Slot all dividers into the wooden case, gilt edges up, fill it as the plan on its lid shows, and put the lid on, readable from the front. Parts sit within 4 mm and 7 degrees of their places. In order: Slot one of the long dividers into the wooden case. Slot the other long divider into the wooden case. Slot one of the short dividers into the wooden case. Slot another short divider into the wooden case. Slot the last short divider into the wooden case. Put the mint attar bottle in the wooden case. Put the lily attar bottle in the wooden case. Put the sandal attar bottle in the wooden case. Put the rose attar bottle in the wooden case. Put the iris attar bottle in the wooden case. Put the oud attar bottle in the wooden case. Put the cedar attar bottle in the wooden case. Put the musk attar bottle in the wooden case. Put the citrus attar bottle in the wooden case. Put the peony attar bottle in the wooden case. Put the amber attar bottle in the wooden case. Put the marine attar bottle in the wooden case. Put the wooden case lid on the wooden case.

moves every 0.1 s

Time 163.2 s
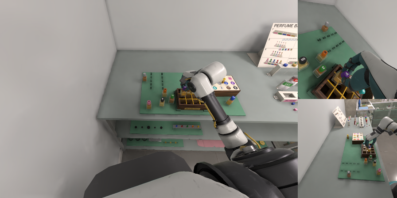C554 R552629363501600503479498598010t514534624i524559626m506559625r490543556l478542551e584619273

hold
R499500500
hold
hold
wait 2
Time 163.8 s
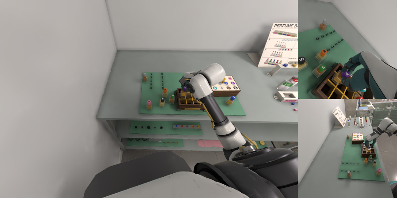C554 R552630362501600502481498598010t514534624i524559626m506559625r490543556l478542551e583620272

R498498500
R498498501
hold
hold
